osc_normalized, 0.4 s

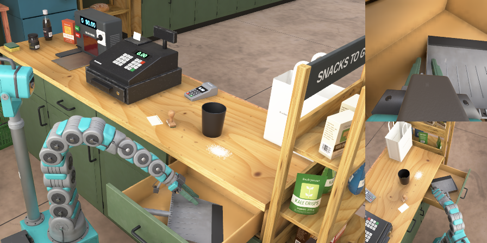R 480 -364 39, 56 -49 -67, -66 -75 0, 28. Camera -391 -1344 1181, 54 67 -50, 80 -60 4

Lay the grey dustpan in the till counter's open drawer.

[-0.090, 0.016, 0.221, 0.000, 0.000, 0.000, 0.31]
